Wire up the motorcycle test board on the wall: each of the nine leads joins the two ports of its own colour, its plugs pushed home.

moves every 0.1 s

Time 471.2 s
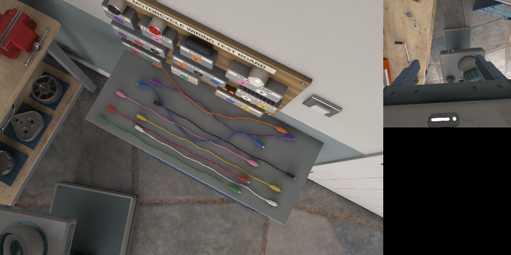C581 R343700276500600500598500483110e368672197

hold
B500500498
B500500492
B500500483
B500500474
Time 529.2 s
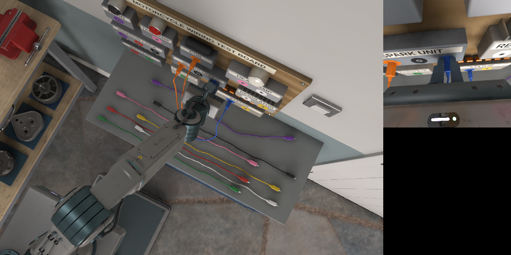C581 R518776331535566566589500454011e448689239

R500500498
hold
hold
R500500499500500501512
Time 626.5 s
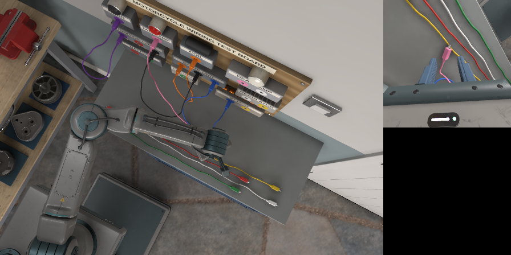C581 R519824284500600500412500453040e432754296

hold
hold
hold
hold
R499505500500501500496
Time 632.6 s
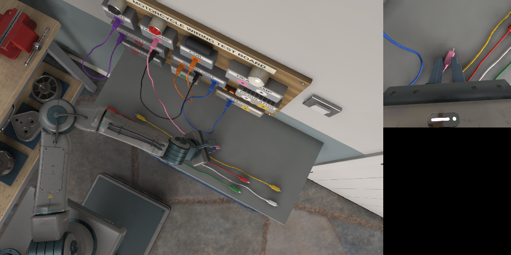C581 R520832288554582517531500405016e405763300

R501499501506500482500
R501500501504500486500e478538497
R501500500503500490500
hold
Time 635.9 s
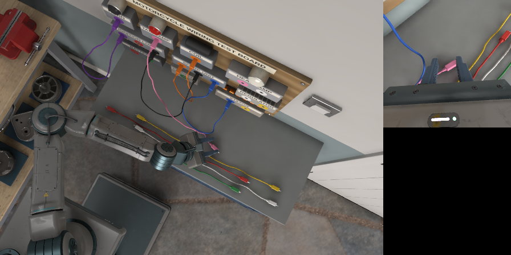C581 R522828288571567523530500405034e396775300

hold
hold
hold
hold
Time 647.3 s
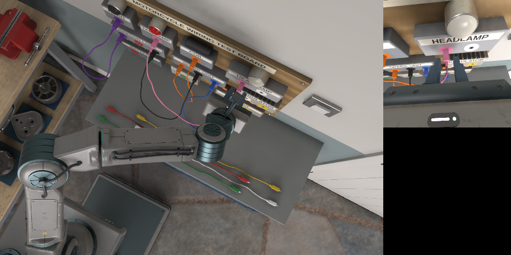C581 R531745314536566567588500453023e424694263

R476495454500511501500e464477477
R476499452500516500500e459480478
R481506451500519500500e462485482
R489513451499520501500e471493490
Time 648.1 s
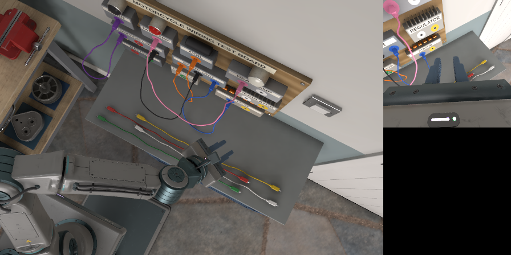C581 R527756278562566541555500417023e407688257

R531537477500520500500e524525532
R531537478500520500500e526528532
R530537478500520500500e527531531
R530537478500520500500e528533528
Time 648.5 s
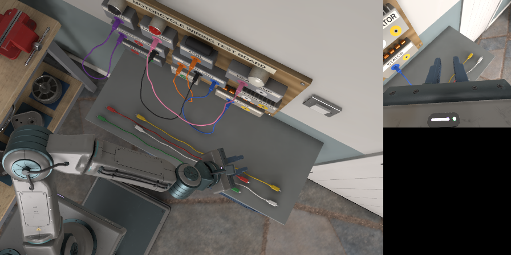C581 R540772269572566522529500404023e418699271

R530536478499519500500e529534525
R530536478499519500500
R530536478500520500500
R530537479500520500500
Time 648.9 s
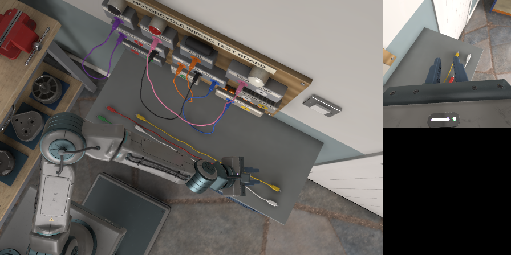C581 R553787260574567500500500400023e431713279

R530537479500519499500
R530537480500519499500e531551516
R530537483501519500500e527569521
R529538488501519500500
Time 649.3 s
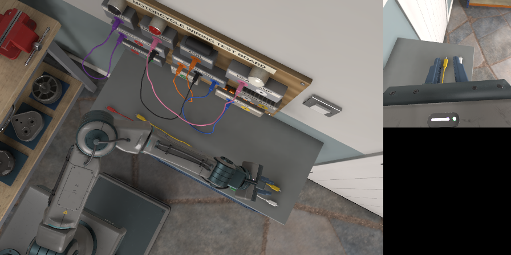C581 R566803251571567479473500404023e444734286

R527541495501517499500
R524541501500513499500
R516533506500507499500
R509520508
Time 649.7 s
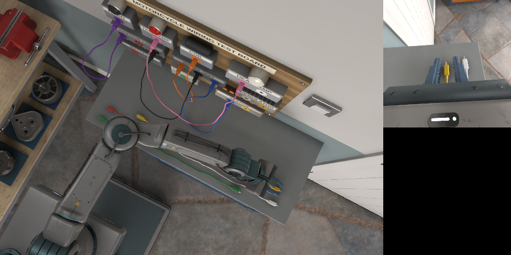C581 R576820250566567466455499411023e452762289

R503508506
R501502502501500500500
hold
hold
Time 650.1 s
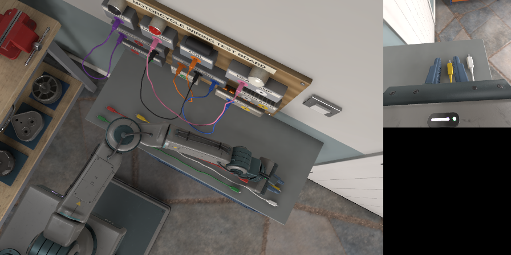C581 R577822252566567466454500411023e453764288

R499506500
R498512499
R497519499500501500500
R497521499
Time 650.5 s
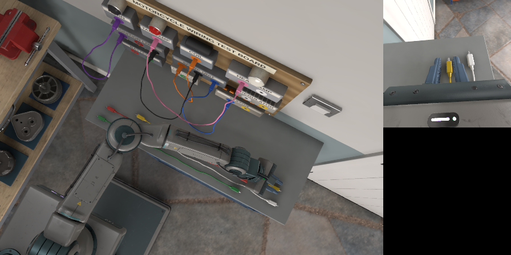C581 R576827252566567466454500411023e453766288

R498519500e499515500
R500513500
R500507500
hold
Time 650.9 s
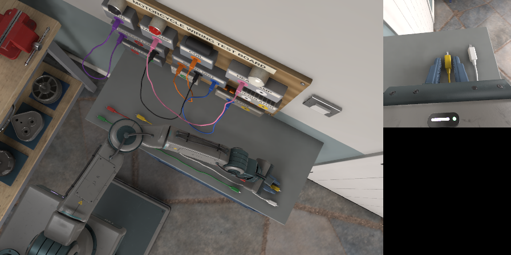C581 R575833252566567465453500412023e453771288

hold
R500500500500500500477
hold
hold
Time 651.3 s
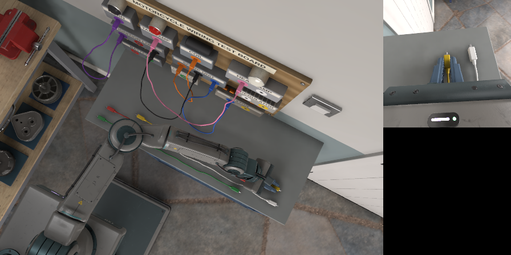C581 R575833252566567465453500411011e453771288

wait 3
R500492500
R500483500500498500500
R500471500500493500500
R499464499500487500500e501444495
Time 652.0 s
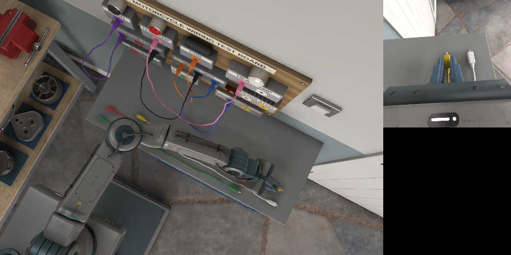C581 R575826252567567468458500409011e453763288

R500464498500484500500e504430486
R499468499499483500500e508426476
R495473506499482501500e501441480
R488478513499481501500e490467493
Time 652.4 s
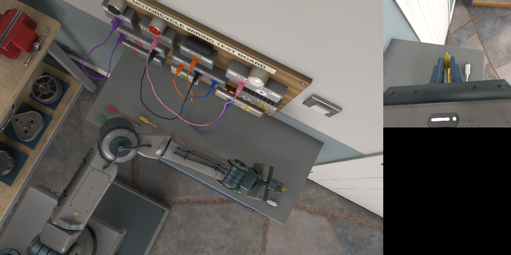C581 R575812253573567486481501402011e454736281

R483485522499480500500e482489506
R481490527499480500500
R480494528500480500500
R480497528500480499500
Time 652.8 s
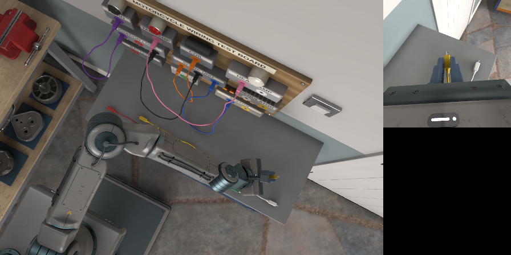C581 R567808263574567507509500400011e446733284

R480498528500480499500
R479499528500479500500
R479499528500479500500
R479499527500480500500
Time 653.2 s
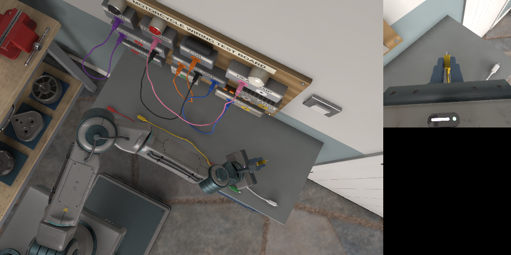C581 R558807274570566529538500408011e441735288

R478500528500480500500
R478499528500480500500
R479499528500480500500
R480500528500480500500
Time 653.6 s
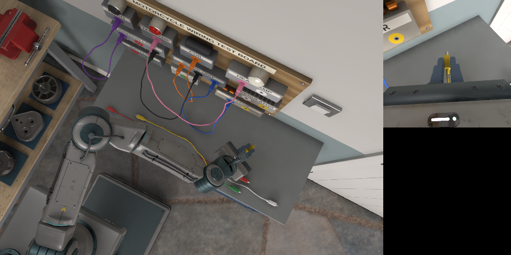C581 R549806286559565547563500422011e438733288

R481500529501480500500
R483499531501480500500
R488499534500481500500e504504500
R494499537500482500500e507507500
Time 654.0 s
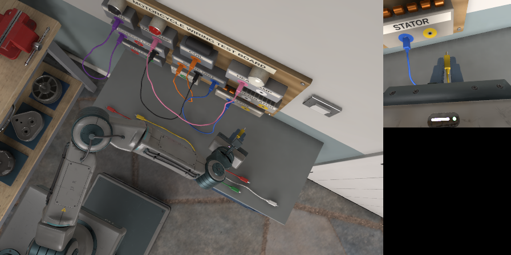C581 R541806299543565563582500443011e439733288

R500500533500487500500e507507500
R504500524500493500500
R504500513
R503500505
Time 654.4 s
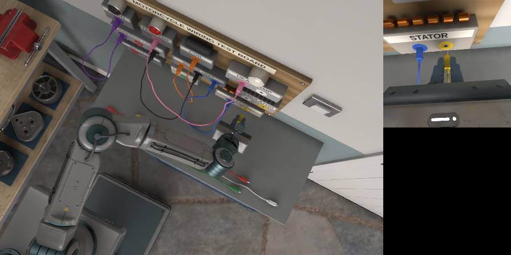C581 R542806310535565568589500454011e441736288

hold
hold
R501499504
R503499508
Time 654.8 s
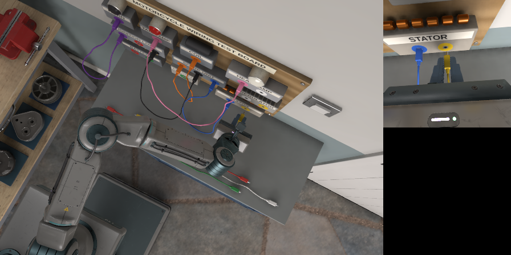C581 R542806310535565568589500454011e441736288

R504500510
R505500509
R504500509
R504499511501500500500
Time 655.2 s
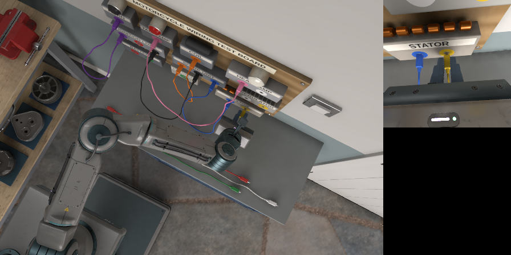C581 R544806313535566567589500454011e442737288

R505500513502500499500
R505500516503499499500
R505500518503499498500
R505500521504499498500
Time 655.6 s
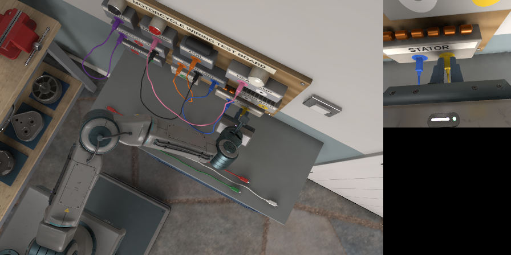C581 R544806315534566567589500454012e443737288

R505500522
Re500506502
R502501516
hold
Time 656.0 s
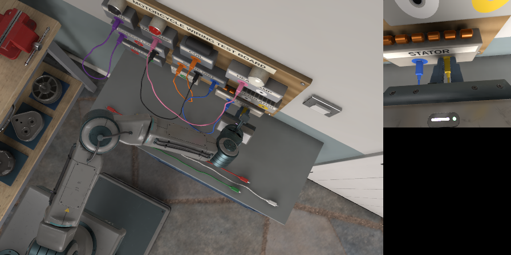C581 R545806316535565568589500454011e442738288

R502501515
R501501508501499500500
R500500500499500501500
R500500499
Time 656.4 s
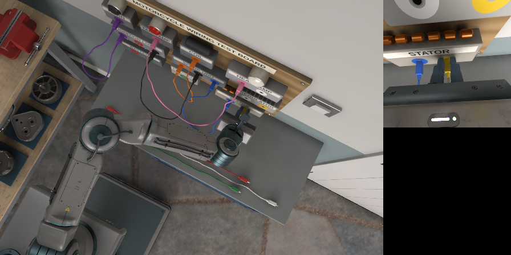C581 R545806316535565567589500454011e442737288

R500500499
R500500500
R500500499
R500500500500500500512
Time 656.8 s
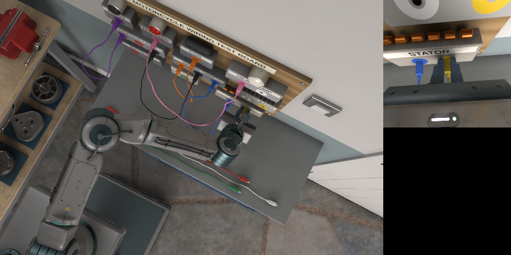C581 R545806316535566567589500454011e442737288

R500500499
hold
hold
R500500498
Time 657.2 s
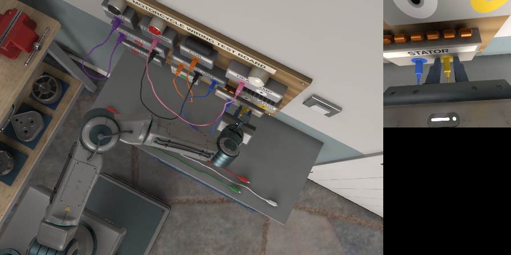C581 R545806316535566567589500454023e443737288

R497497495
R493494488
R486491475500498500500e495489498
R480492463500495500500e498488496
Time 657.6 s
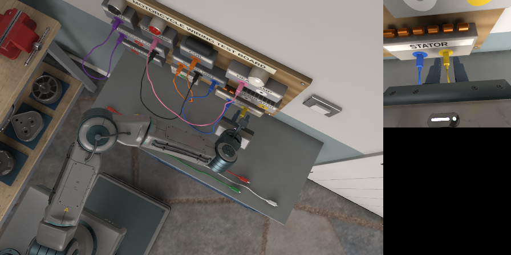C581 R543804310534566567589500455023e441734287

R476495457500489500500e507489492
R475498457500484500500e515491489
R475500456499481501500e521494487
R474501456499480501500e524497486
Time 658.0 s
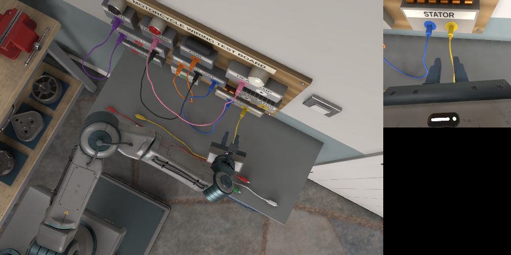C581 R534802294523565572595499469023e446730283

R473501457500480501500e523499486
R470501461500480501500e521491482
R464504470499480501500e514483482
R457506481499480500500e505477483
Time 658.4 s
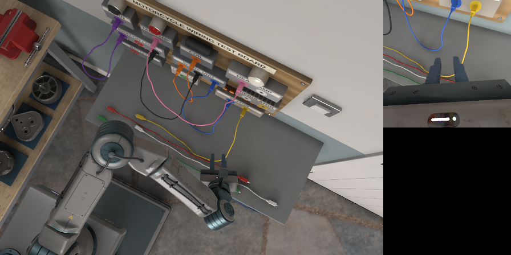C581 R520803276500566575600500500023e454727277

R453509498499480500500e495485494
R453510512499480501500e488487499
R455512522499480501500e485488502
R457511525500480500500
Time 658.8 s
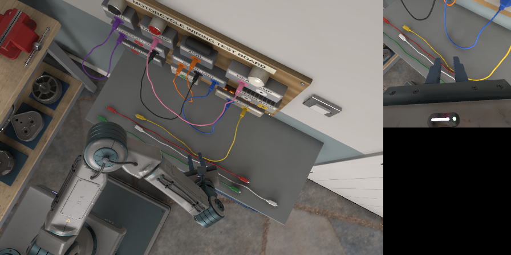C581 R504806278482566573597500525023e450720275

R458511526500480500500
R458511526499481500500e478504514
R459511525499481500500e477505515
R458511525499481500500e476505515
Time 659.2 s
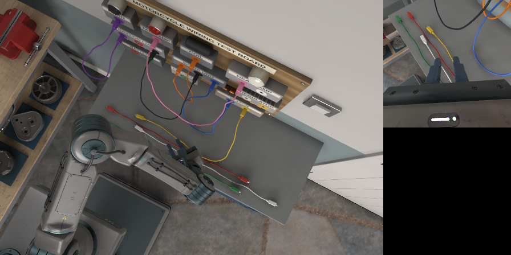C581 R483811290460567563584500554023e441721280

R459511525500481500500e476505514
R459511526500481500500e475506513
R459511526500480500500e475507512
R460512528499481500500e475507511
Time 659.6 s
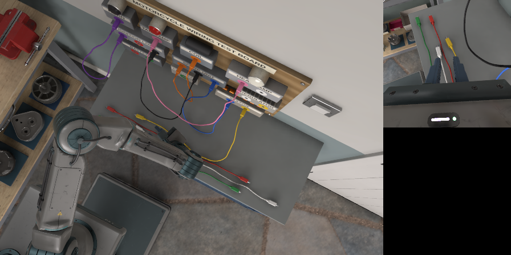C581 R466816300444567549566500575023e430723286

R465513531499484500500e477509511
R472513533500488500500e481511510
R485511527501493500500e490511508
R497508518
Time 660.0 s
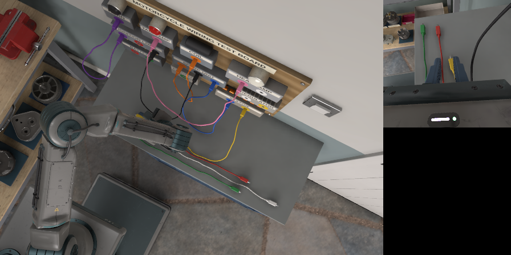C581 R454821312436567538551500586023e422727290

R502504509
hold
hold
hold
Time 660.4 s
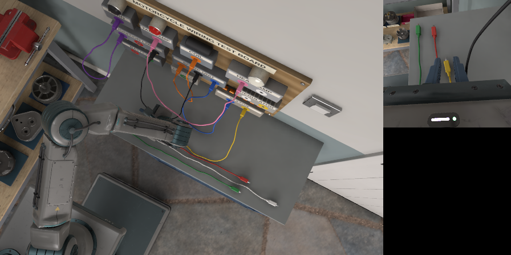C581 R454822315436567538551500586023e423728290

hold
hold
R499504500499497500500
R498509500499494500500
R498514500500490500500
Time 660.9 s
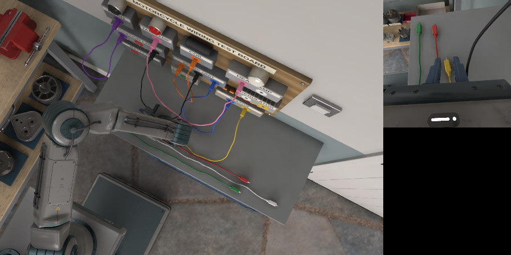C581 R454824315435567535548500588023e423730291

R498516500500489500500
R498517500500493500500
R499515500500497500500e503513504
R500509499e501509503
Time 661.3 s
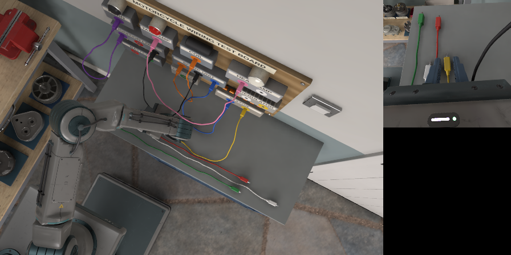C581 R453830315431567528538500592023e425736293

hold
R500500500
R500500500500500500477
hold
